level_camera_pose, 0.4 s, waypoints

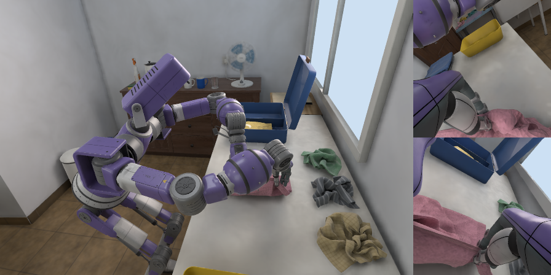R 224 608 700, 1 100 0, 50 0 87, 0, tips 16 42 126, 22 53 126, 3 48 126, -13 47 122. L 72 602 733, 0 100 0, -5 0 100, 0, tips 16 -36 126, 22 -52 126, 3 -51 126, -13 -48 123. Base. Camera 690, -4 49 87, 100 7 0
R556652425501600500550500587000t500500500i500500500m500500500r500500500 L518651433500600500495500600000t500500500i500500500m500500500r500500500 B500500500

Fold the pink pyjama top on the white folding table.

R556651423500600500550500587000t505541478i496473487m502489493r500501500 L518651431500600500494500600000t504458479i497526488m502512494r500501499
